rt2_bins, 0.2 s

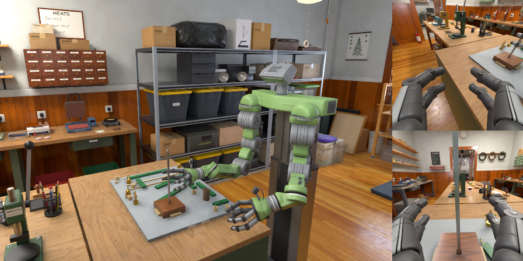R 686 -75 176, 100 0 0, 0 -100 0, 117, tips 18 -65 147, 18 68 147, -18 68 147, -18 -68 147. L 621 336 170, 80 -46 -38, -50 -87 0, 47, tips 18 32 147, 18 -32 147, -18 -32 147, -18 31 147. Base. Camera 1189 1042 749, -49 -84 -25, -86 50 0

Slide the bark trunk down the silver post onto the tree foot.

0 100 124 136 128 128 128 51 128 131 128 128 123 128 128 123 128 128 133 128 118 99 126 130 131 104 158 128 128 128 128 128 128 128 128 128 128 128 128 128 128 128
